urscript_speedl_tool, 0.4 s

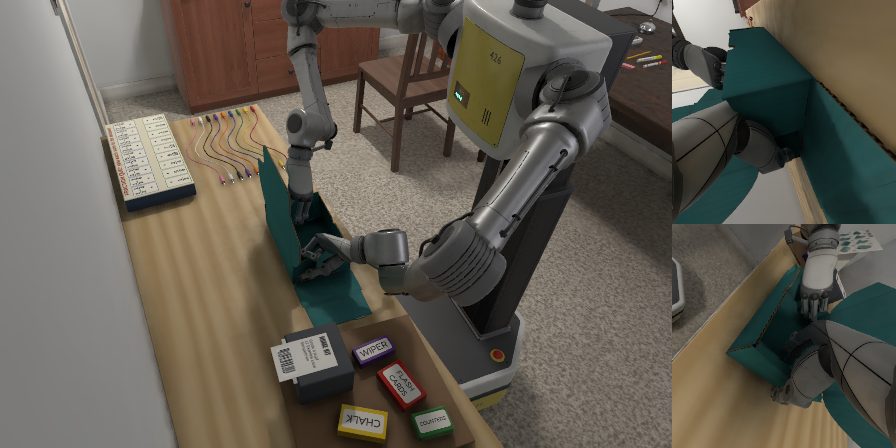R -92 875 962, -36 93 2, 26 12 -96, 46, tips 14 23 134, 26 87 136, 7 83 135, -10 43 71. L -54 885 755, -77 50 -39, 45 -1 -89, 0, tips 17 -43 133, 26 -57 134, 6 -55 134, -11 -46 60. Base. Camera 911, 2 69 72, 100 -3 0

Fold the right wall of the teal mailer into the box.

speedl(in_tool([0.000, -0.011, 0.002, 0.00, 0.00, 0.00]), a=5) # right
rq_move(151) # right
set_thumb([-0.001, 0.006, 0.000]) # right
set_index([0.000, 0.000, 0.000]) # right
set_middle([0.000, 0.002, 0.003]) # right
set_ring([0.000, 0.000, 0.000]) # right
speedl(in_tool([0.000, 0.000, 0.000, 0.00, 0.00, 0.00]), a=5) # left
rq_move(255) # left
set_thumb([0.000, 0.000, 0.000]) # left
set_index([0.000, 0.000, 0.000]) # left
set_middle([0.000, 0.000, 0.000]) # left
set_ring([0.000, 0.000, 0.000]) # left
set_base([0.000, 0.000, 0.000])
